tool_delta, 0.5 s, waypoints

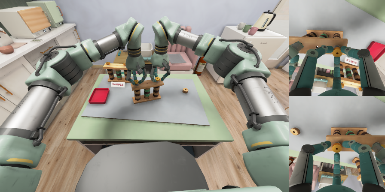R 76 363 486, 0 100 0, -97 0 26, 35, tips 0 -26 147, 23 13 146, -22 13 147. L -44 361 456, 0 100 0, -68 0 -73, 23, tips 0 20 146, 17 -9 146, -17 -9 146. Base. Camera 533, 0 73 69, 100 0 0

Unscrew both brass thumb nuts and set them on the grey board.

R500500501500500505484t500512500i490495500m511494500 L500500500500500500485t500494497i496503498m504504498
